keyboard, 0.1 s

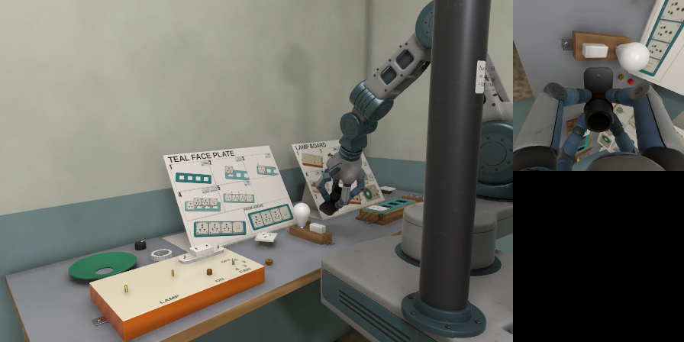R 239 246 1046, -8 85 52, 1 -52 85, 40, tips 0 -29 157, 29 0 157, 0 30 157, -30 0 157. Base. Camera 374, 0 15 99, 100 2 0

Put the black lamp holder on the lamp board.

> a15 r6 s20 k1 j1 x15
